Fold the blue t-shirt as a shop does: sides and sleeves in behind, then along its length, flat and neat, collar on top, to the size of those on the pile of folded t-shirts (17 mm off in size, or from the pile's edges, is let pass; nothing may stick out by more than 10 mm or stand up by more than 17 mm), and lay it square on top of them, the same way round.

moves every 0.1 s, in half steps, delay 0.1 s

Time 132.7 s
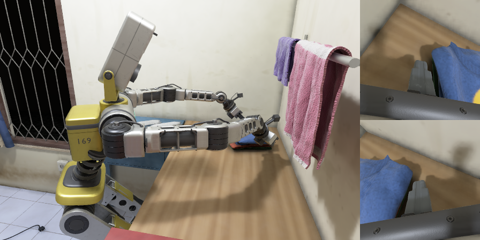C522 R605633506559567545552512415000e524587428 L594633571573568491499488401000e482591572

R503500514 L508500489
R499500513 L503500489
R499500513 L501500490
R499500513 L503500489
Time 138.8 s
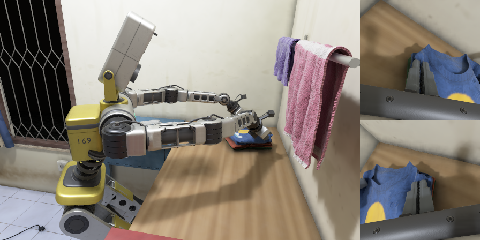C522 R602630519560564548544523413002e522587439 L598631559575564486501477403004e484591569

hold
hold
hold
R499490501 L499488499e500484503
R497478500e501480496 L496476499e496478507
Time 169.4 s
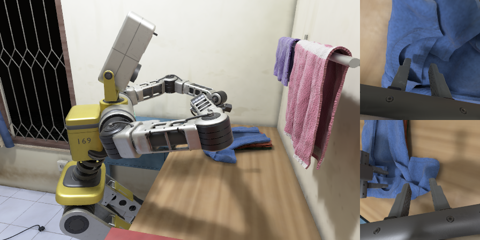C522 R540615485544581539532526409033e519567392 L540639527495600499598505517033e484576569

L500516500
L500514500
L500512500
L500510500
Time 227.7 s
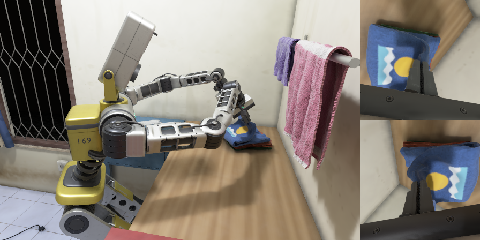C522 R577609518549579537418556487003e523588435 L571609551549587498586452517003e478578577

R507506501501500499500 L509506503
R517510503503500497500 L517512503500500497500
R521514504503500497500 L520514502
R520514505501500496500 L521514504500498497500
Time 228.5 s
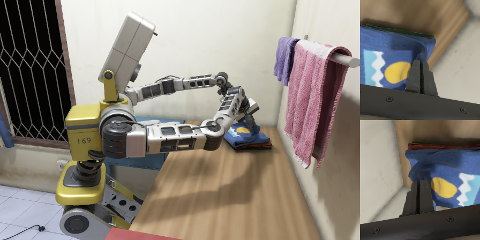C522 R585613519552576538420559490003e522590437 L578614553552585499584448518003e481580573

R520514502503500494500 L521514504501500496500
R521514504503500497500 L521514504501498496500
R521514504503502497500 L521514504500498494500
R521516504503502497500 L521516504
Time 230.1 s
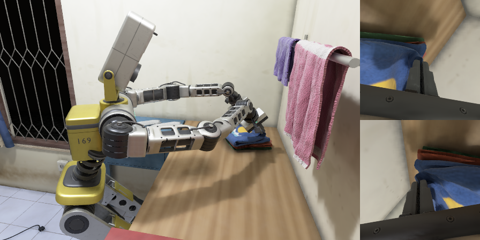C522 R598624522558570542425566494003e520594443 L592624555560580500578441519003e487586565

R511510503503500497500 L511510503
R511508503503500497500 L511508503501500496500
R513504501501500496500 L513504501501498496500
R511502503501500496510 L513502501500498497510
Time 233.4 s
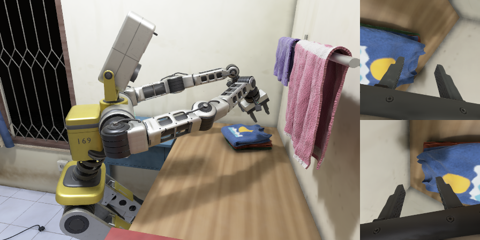C522 R592603519549581533417555488056e517578451 L587604556546589501587454518056e492573555

R456484491490502513500 L459482497502502516500
R455486490490500513504 L456484494502502516504
R450486488492500511500 L455484495499500516500
R452488490492500511500 L456486497500500514500
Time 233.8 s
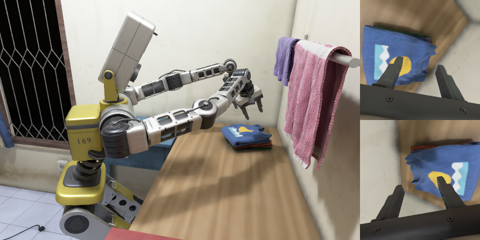C522 R582600517541587527412546486060e517575449 L578600555536593501592464516060e489571559

R470494493495500509500 L472492495500500508500
L490498499
hold
hold
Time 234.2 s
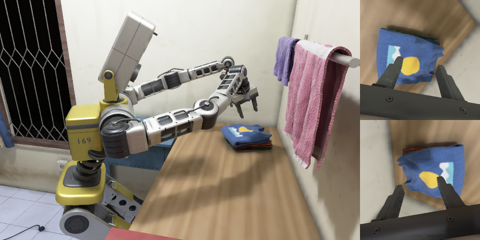C522 R577599515537590524410541484060e518575447 L573599554531595501594469517060e488569562

R500510494501500504497 L497510506497502503497
R500522489503500508496 L495522511497502506496
R501528484502498510500 L492528514496500507500
R500526486502498510500 L492526514494500506500
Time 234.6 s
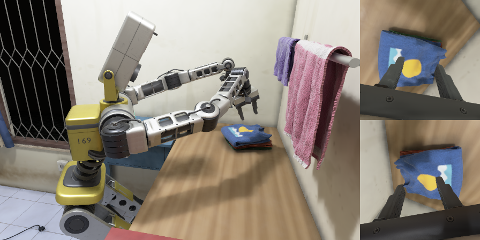C522 R577602514533591525409538485056e519576445 L572602556529596499595472516056e488570562

R500524486504498510500 L492524514494500506500
R500526486504498510496 L493524513496502507496
R500526486502498510500 L492526511496502507500
R500522486502498510500 L492524511497500506500
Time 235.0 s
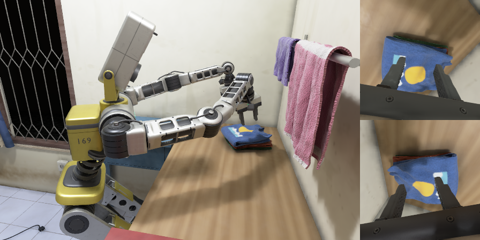C522 R577607511526592528406531484052e521580442 L570607558524597495596477516052e488573563

R500514492 L495514509497500503500
hold
hold
hold
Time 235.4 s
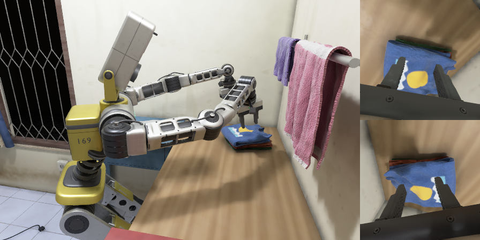C522 R577610509522593529405528483052e521582440 L569610560522597493596480517052e487575564

R504520493500500506495 L493520507499500504495
R507540484502500510490 L485538513496500510491
R510546481502500513500 L482546516495500511500
R507542484502500513496 L483542514495500511495
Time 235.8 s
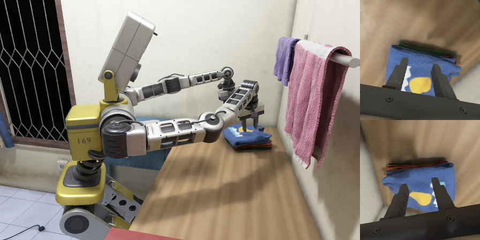C522 R578616507518594529404523484042e522584440 L567616562517598491597485517043e487576564

R504540490500500511500 L485540510495500511500
R504538493500500511500 L487538504496502510500
R503536497 L489538500499500507500
R503536500500498503500 L490538499500500503500
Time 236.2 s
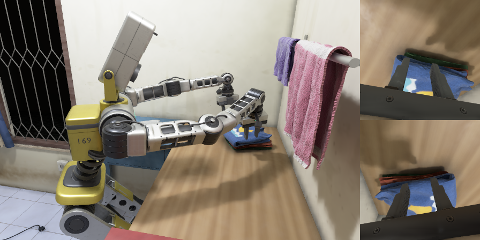C522 R579624505509595530402515484038e521587441 L564624564509599488598493517038e488580565

R504536501 L490536499
R503534503 L491534497
R501526501 L494528497
R501518501 L496520496
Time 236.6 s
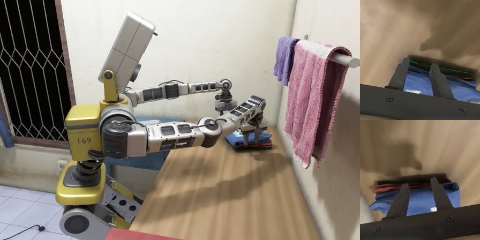C522 R580632505509595530403514483038e521590442 L562632563509599488598493517038e486585568

R500510503 L499510496
R500504506 L500504497
R499500507 L501502496
R497500509 L500502494
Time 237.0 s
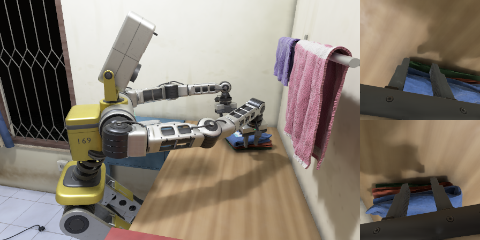C522 R580634506509595530402514483038e520591443 L562634562509599488598493517038e485586569

R499500510 L501500493
R500500511 L501500493
R499500513 L503500491
R496502513 L501500490
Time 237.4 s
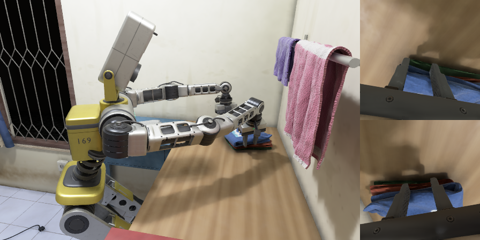C522 R579634508509595530403514483038e519590446 L562634561509599488598493517038e485587568

R497500514 L501500490
R497500517 L503500489
R496500518 L501502487
R497500517 L501500487
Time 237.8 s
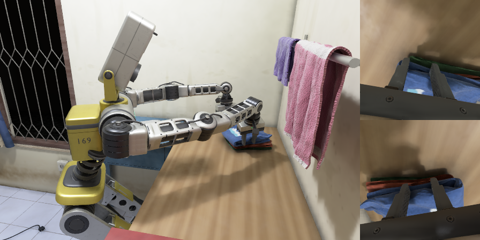C522 R579634512509595530403514483038e517588451 L562634558509599488598493517038e486587568

R497500511 L501500493
hold
hold
hold
R503500489 L499500510
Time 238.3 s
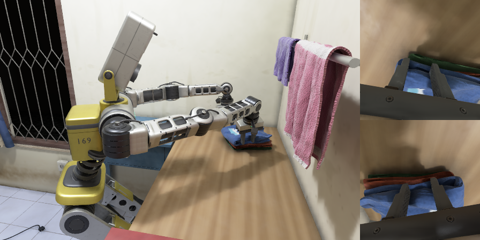C522 R578634514509595530402514483038e514585456 L563635557509599488598493517038e486587567

R505498477 L497500517
R505498472 L496498518
R504498476 L496496516
R502498480 L499496513
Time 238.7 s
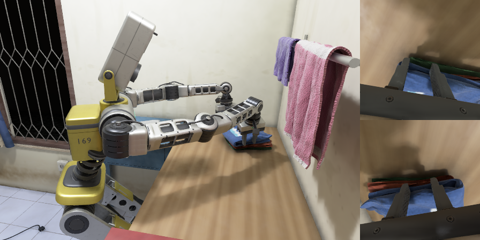C522 R579634510509595530403514483038e518589448 L562634560509599488598493517038e485587568

R501498484 L499496510
R501496490 L499496507
R501492493500500500503 L500494506500500500504
R499486499500500497500 L506488503500500497500
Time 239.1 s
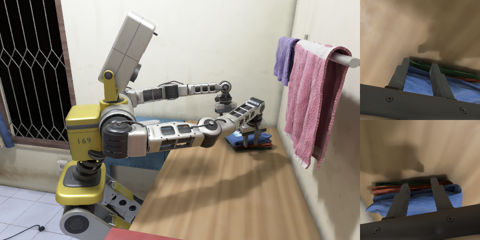C522 R580633506509595530402514483038e520590443 L562634562509599488598493517038e485586569

R496480501500500494504 L511480500503500494503
R492472503500500492500 L517470497504500493500
R490464504500502492503 L523460497503500491503
R493460504500502492500e504496493 L523456497503500491500
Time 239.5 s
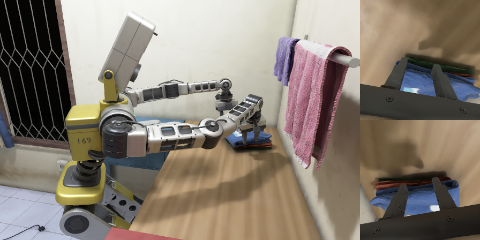C522 R579629506513595530403518483044e522590440 L564629562512599489598490517045e486584568

R494460506498500493500 L517458497503500494500
R496464507500500494500 L513462496503500494500
R497464509500500494503 L510464496503500494503
R497466506499500496500 L507466496501498496500
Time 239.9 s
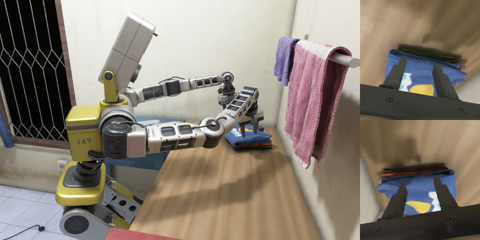C522 R577620507518594530404524484047e522588439 L568620561518598491597484516048e487580565

R499468504499500496500 L506466494501498496500
R500466506500500494500 L503468494503500497500
R500468506 L503470494503500497500
R499480504 L501482496
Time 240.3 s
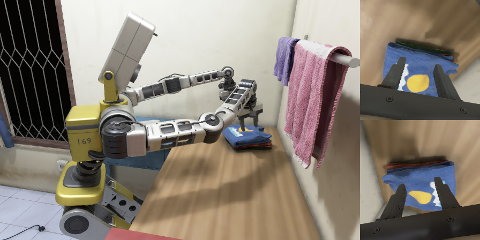C522 R577612509522593529405527484050e522584440 L569613560520598493597481517051e488576563

hold
L500500500
hold
R503500500500498497497 L501500501501502499497
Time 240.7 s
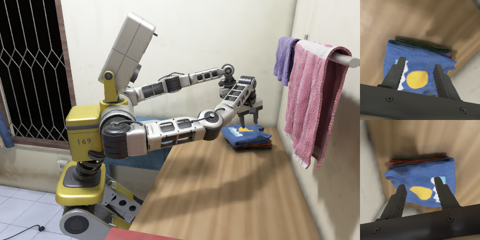C522 R577610509522593529405528484050e521582441 L569610560521597494596480517051e488575563

R509504503494488492500 L508502500507512496500
R513506507490478485497 L516506498513522493497
R516506510487474482500 L518508498515526490500
R517506508487474482496 L518506498515526490496
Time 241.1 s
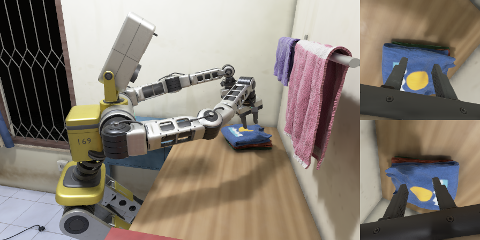C522 R579611510526593527410534471044e521582442 L572611560525597497597475505045e488575563

R517506508487472482500 L518506498514526491500
R517506508487472482496 L520508497514526491496
R517506508488474480500 L518508498515526490500
R516506510488474480497 L518506498515526490497
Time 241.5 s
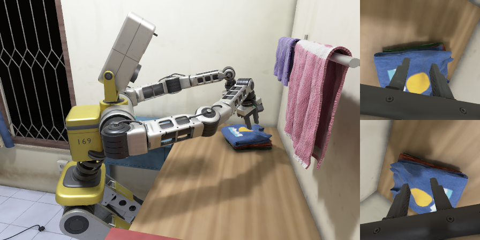C522 R583612512534591524424541450036e520581445 L576612559532595503593469482037e488576563

R517506508487474482500 L518506498515526490500
R517506508487472482496 L520506497517526491496
R517506508487472482500 L520506500515526490500
R517508508487474482496 L520506497515526490496
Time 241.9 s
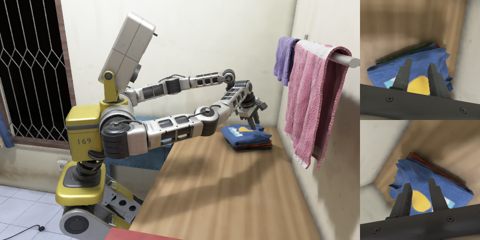C522 R586613514542588523443545431029e519581447 L580614559540592507585466460030e488577563

R516506510487474482500 L517506500514526491500
R516506510488472480496 L518506498514526491497
R517506508488472480500 L518508498515526490500
R517508508487474482497 L518508498515526490496
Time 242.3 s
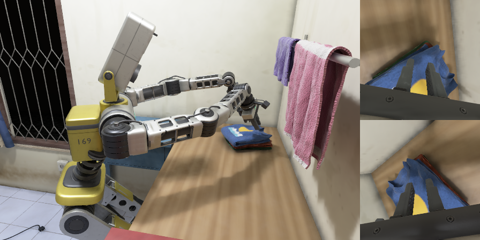C522 R590615516549584524465544417021e519582447 L584615558548588508572466440023e488579564

R517506508487474482500 L518506498515526490500
R516506510487472482496 L518506498515526490496
R517506508487472482500 L518506498515526490500
R519506510487474482496 L518506498514526491496
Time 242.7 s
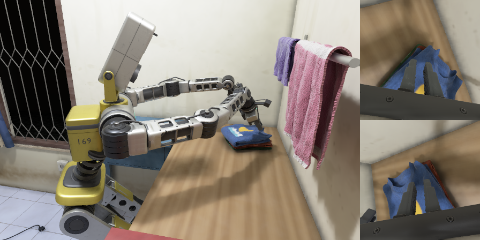C522 R594616518555579527490538408014e519584447 L588617558556583508556470423015e487581565

R517506508488474480500 L520506497514526491500
R516506510490474482500 L520506497515526490500
R517506508488474483500 L518506498515526490500
R517506508487472482496 L517508500515526490496
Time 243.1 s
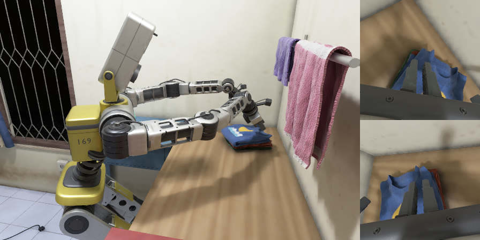C522 R598618520560573532514530405010e519585447 L592618557563578505537476410011e487583566

R517506508487472482500 L518506498515526490500
R517506508487474482495 L520506497515526493495
R516506510487474482500 L520506497515526493500
R514506508488474483500 L518506498514524491500
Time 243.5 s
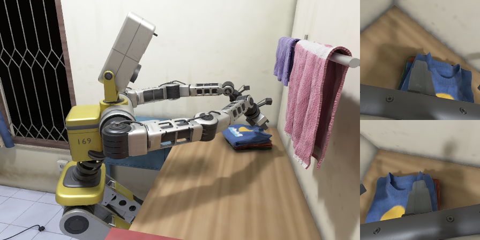C522 R601619522563568537537516408000e519587448 L597619557568573501517486402000e487585565

R510504504494484489500 L510504501508514494500
L503500500503504497500
hold
R500500500500500500500
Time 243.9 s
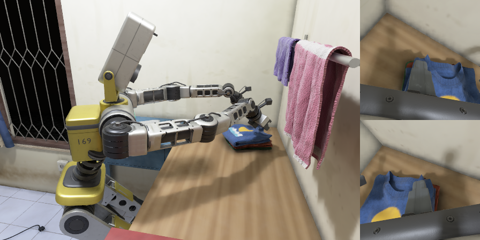C522 R603620523564566541546510412000e519588448 L598620557571570499507491401000e488587565

hold
L500502500
R501506504 L503512494
R503512508497502500500 L505522491501498501500
R506516508 L507524490
R504514507499502499500 L504522490503498500500
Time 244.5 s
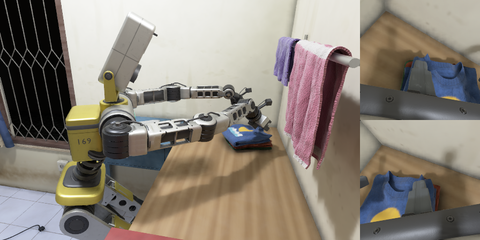C522 R603621523564566540546509412000e517588451 L599623556571571499508491401000e488587564

R503514503499504499500 L503520494
R501516501 L501518496503498500500
R501518501 L501518499
R501520499 L500518500
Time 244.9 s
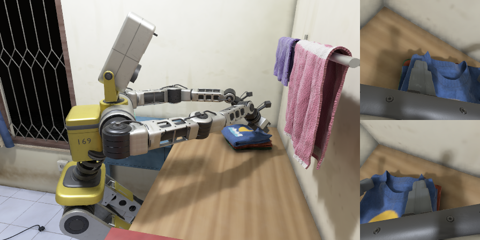C522 R604624524565566538544508411000e514589456 L600627555571571502510493401000e489589562

R500518500 L500514503
R501514499 L499510504
R499508499 L499504504
L500502506
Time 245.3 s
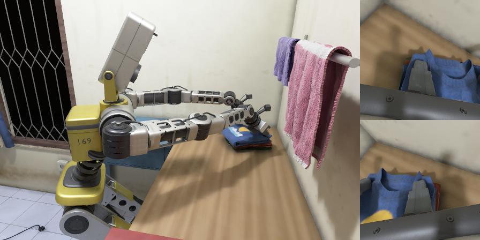C522 R604628524565566538544508411000e514590457 L600630555571571502510493401000e489591562

R501502496 L500500506
L497500509
R501500496 L497500511
L499500510
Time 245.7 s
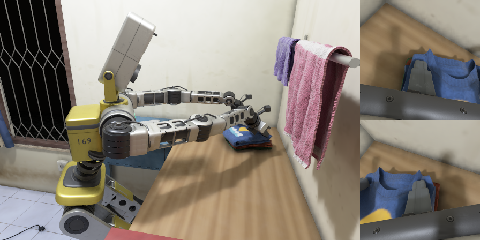C522 R604629524565566538544508411000e515591455 L599630556571571502510493401000e489591563

R501500496 L500500508
L499500507
R500494497 L499496507
R500488497 L499488507
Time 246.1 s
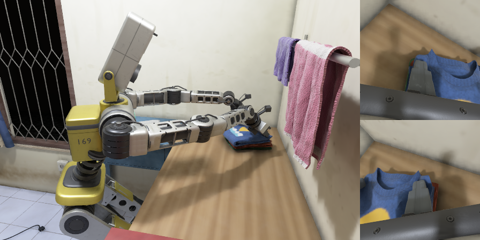C522 R605629523565566538544508411000e515591454 L599630558571571502510493401000e488591563

R501482496 L500480506
R500478497500500500510 L499478501500500500510
R497478497499500501509 L497478500499500501509
R494478497500498503513 L493476499497502503505
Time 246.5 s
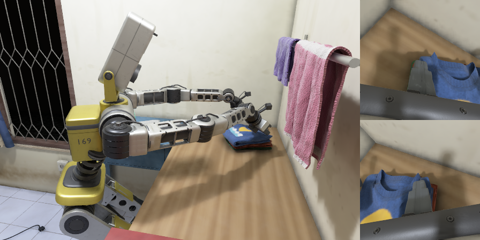C522 R605625522565566538544508411002e517590452 L599627559571571502510493401010e488589564

R489480495500498503500 L489476497497502503500
R484478493499498504510 L484476496497502503507
R479478493 L479476496
R476478493501498504508 L476474496497500503508
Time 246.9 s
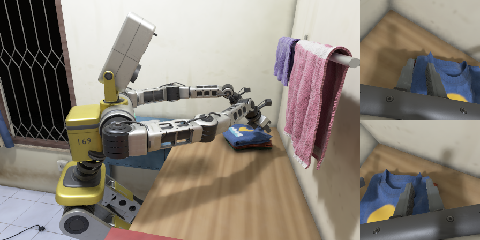C522 R602620521563568538545508411022e519588447 L597622559569572500509492401022e487587566

R472478489 L473474493499502504500
R470476491500498503500 L472474492499502504500
R482486496 L482484496
R494496500500500503500
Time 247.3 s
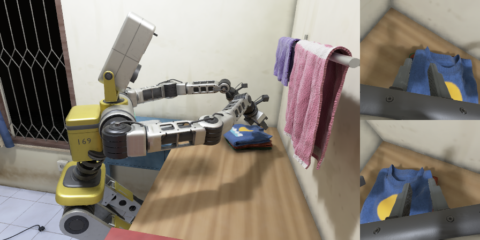C522 R596615519561569539546510412030e522586439 L591616557568574498508490401030e483584571

L501500499
hold
R500500500
hold
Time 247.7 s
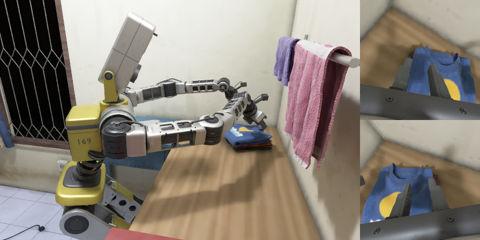C522 R595615519560570539546510412030e522586439 L590615557567574498508490401030e483584572

R496496496500500500504 L494496500500500500504
R489490492500502500500 L484490502499500499500
R481482488501504499506 L475484506499500499509
R474480484501504499500 L470480508500502497500e475486529
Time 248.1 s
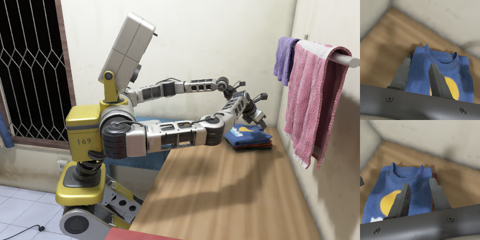C522 R594613518561570539545510411040e523586437 L588614558568574498508490401041e481583573

R473478479500506500507 L468476508500502497507
R471474478500506500500 L463474509
R467472479500506500508e504494467 L461472509499500499508
R464472477501506501500e504496467 L458472509
